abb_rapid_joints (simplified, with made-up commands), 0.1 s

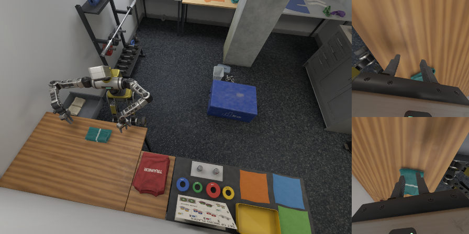R joints 99 81 -91 113 -84 75 -68, 430 -334 1001, 29 21 -93, -94 -14 -32, 29. L joints 108 47 -115 109 -92 62 -66, 477 177 941, 25 -12 -96, 76 -59 27, 53. Torso joints 398. Base. Camera 1093 686 2361, -49 1 -87, -3 100 2
T_ROB_R: MoveAbsJ [99.1,80.9,-91.5,112.6,-84.1,75.3,-68.2], v10, fine, tool0;
T_ROB_R: g_MoveTo 29.1;
T_ROB_L: MoveAbsJ [108.0,47.0,-114.9,108.6,-91.7,61.9,-66.0], v10, fine, tool0;
T_ROB_L: g_MoveTo 53.3;
Set_torso [398.4];
Set_base [0.0,0.0,0.0];

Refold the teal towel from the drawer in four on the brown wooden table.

T_ROB_L: MoveAbsJ [106.9,42.1,-113.6,105.3,-89.6,63.1,-71.9], v200, fine, tool0;
T_ROB_L: g_MoveTo 55.8;
Set_base [-0.2,0.0,0.0];
